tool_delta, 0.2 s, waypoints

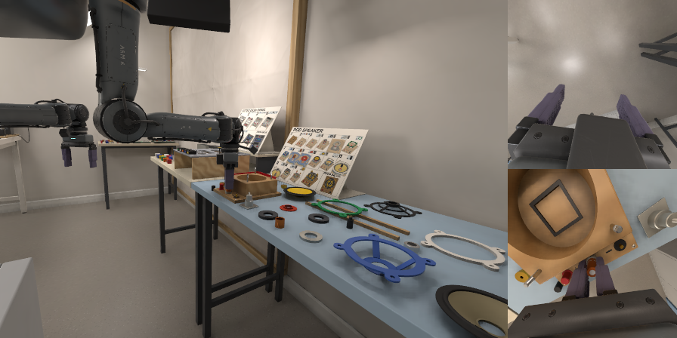R -82 212 820, 0 100 -1, 22 -1 -97, 16. L -713 181 946, 0 100 0, 100 0 -1, 94. Camera 1055, 1 18 98, 100 -4 0

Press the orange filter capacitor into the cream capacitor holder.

R500500503500500482484 L500500500500500500500
